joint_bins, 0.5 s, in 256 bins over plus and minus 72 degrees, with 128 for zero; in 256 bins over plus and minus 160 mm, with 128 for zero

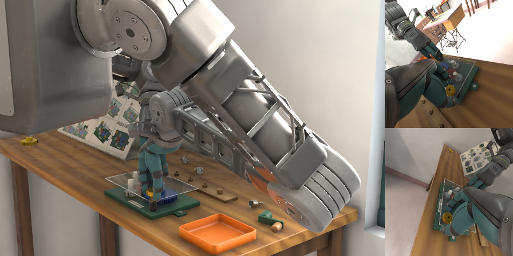R joints 27 36 -64 126 29 -68 19, 348 2 857, -1 -1 -100, 58 82 -2, 34, tips 15 22 124, 24 71 125, 6 71 125, -10 40 66. L joints 78 32 -101 75 121 -77 -105, 487 124 860, 0 1 -100, 77 64 1, 33, tips 15 -22 124, 23 -71 125, 6 -71 125, -10 -40 66. Torso joints 372. Base. Camera -546 -700 1278, 80 54 -24, 56 -83 -1

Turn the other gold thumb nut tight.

154 122 119 101 204 121 21 91 128 128 128 128 128 128 128 128 128 128 128 128 139 152 109 165 109 194 220 90 128 128 128 128 128 128 128 128 128 128 128 128 128 128 128 128
